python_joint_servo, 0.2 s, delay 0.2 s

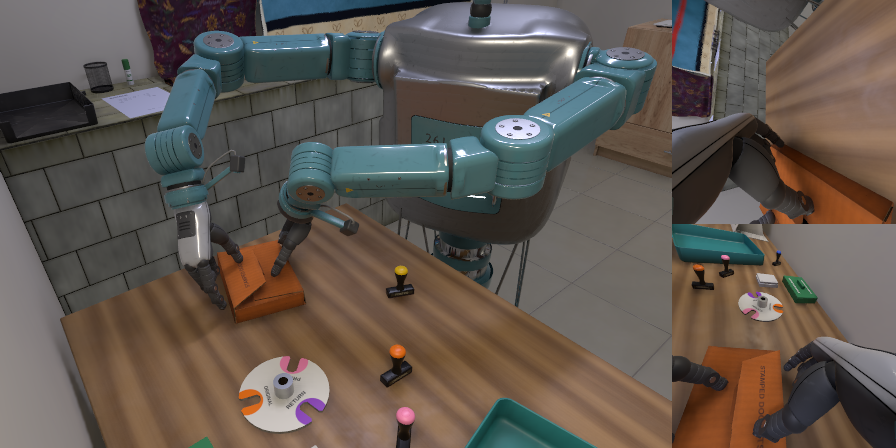R joints 110 46 -112 80 112 -49 10, 591 -228 859, -33 20 -92, 89 37 -24, 54, tips 16 0 124, 15 94 125, 6 44 74. L joints 94 -13 -90 52 111 -65 -105, 492 -194 852, 35 -32 -88, 87 46 18, 54, tips 15 0 124, 15 -93 125, 6 -44 74. Torso joints 214. Base. Camera 1013 247 1339, -72 -45 -53, -51 86 -3
right.servo_j([1.914, 0.797, -1.960, 1.392, 1.960, -0.855, 0.183])
right.gripper.move(0.054)
right.move_thumb(0.016, 0.000, 0.124)
right.move_index(0.015, 0.094, 0.125)
right.move_middle(0.006, 0.044, 0.074)
left.servo_j([1.635, -0.230, -1.565, 0.913, 1.937, -1.130, -1.834])
left.gripper.move(0.054)
left.move_thumb(0.015, 0.000, 0.124)
left.move_index(0.015, -0.093, 0.125)
left.move_middle(0.006, -0.044, 0.074)
torso.move(0.214)
base.move(0.000, 0.000, 0.000)

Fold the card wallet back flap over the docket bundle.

right.servo_j([1.906, 0.798, -1.959, 1.389, 1.959, -0.848, 0.175])
right.gripper.move(0.051)
right.move_thumb(0.014, 0.003, 0.125)
right.move_index(0.016, 0.094, 0.125)
right.move_middle(0.006, 0.044, 0.075)
left.servo_j([1.585, -0.243, -1.497, 0.827, 1.969, -1.191, -2.094])
left.gripper.move(0.037)
left.move_thumb(0.022, -0.008, 0.125)
left.move_index(0.014, -0.092, 0.126)
